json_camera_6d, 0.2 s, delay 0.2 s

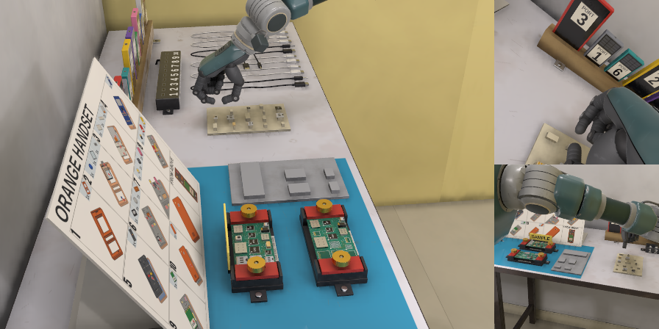R -61 -128 1238, 1 84 54, -100 1 0, 4, tips 18 33 107, 18 61 108, 7 43 74, -10 41 66, -22 39 59. Base. Camera 616, -2 -84 -54
{"arm": {"position": [-0.061, -0.128, 1.238], "rotation": [0.009, 0.539, -0.842, -1.000, 0.015, -0.002], "gripper": 0.004, "thumb": [0.018, 0.033, 0.107], "index": [0.018, 0.061, 0.108], "middle": [0.007, 0.043, 0.074], "ring": [-0.010, 0.041, 0.066], "little": [-0.022, 0.039, 0.059]}, "base": [0.000, 0.000, 0.000]}

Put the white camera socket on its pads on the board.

{"arm": {"position": [-0.071, -0.115, 1.272], "rotation": [0.012, 0.532, -0.847, -1.000, 0.013, -0.006], "gripper": 0.004, "thumb": [0.018, 0.033, 0.106], "index": [0.018, 0.060, 0.108], "middle": [0.007, 0.043, 0.074], "ring": [-0.010, 0.041, 0.066], "little": [-0.022, 0.039, 0.059]}, "base": [0.000, 0.000, 0.000]}
